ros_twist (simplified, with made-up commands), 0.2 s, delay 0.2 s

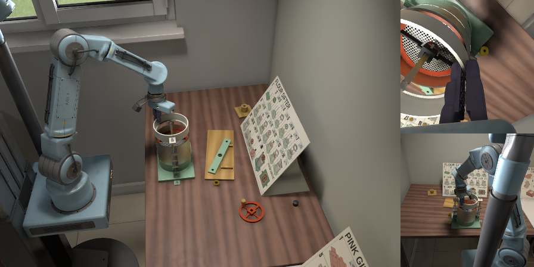R 399 211 216, -8 -12 -99, -77 64 -2, 3. Camera 468 -950 1153, 6 74 -67, 99 -12 -4

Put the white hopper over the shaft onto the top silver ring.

twist: {linear: {x: 0.000, y: 0.001, z: -0.049}, angular: {x: 0.00, y: 0.00, z: 0.00}}
gripper: {position: 0.000}
